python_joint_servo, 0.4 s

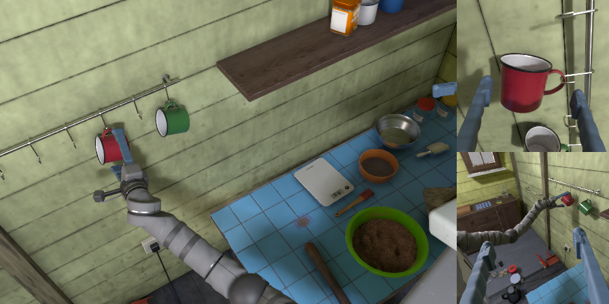R joints 72 58 24 139 -95 116 -2, 240 -225 1389, 57 77 -29, 81 -59 3, 124. L joints 57 -3 17 53 -153 41 10, 924 228 1104, 96 -27 -6, -3 -33 94, 124. Camera 57 478 2016, 52 -39 -76, -67 -74 -8
right.servo_j([1.262, 1.007, 0.413, 2.419, -1.651, 2.028, -0.034])
right.gripper.move(0.124)
left.servo_j([1.002, -0.045, 0.290, 0.925, -2.669, 0.711, 0.178])
left.gripper.move(0.124)

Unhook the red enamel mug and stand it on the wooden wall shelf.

left.servo_j([1.151, -0.040, 0.314, 0.616, -2.548, 0.517, 0.087])
